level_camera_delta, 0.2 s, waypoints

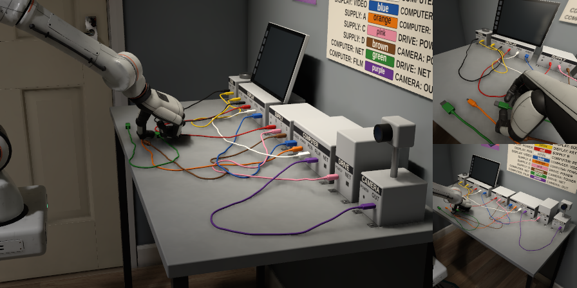R -174 529 1695, -18 91 37, 92 2 39, 10, tips 25 44 155, 25 89 156, 9 62 105, -14 57 94, -30 55 85. Base. Camera 1327, 0 31 95, 100 1 0

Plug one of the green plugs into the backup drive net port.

R500502500500500500501t500499500i499501501m500500500r500500500l500500500 B500500500
